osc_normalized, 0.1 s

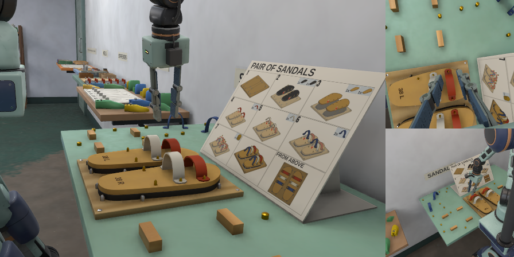R 416 -16 129, 11 20 -97, 99 10 13, 35. Base. Camera 122 -788 283, 42 88 -23, 91 -42 5

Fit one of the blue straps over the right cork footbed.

[0.107, 0.088, -0.011, -0.023, 0.007, 0.048, 0.46, 0.000, 0.000, 0.000]
